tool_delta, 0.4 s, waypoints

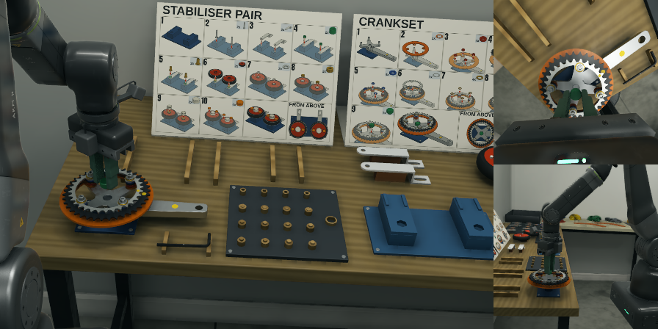R -221 651 867, 0 100 0, 84 0 -54, 21. Base. Camera 737, 3 57 82, 100 -5 0

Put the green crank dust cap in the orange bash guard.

R499500514500500500479 B500500500
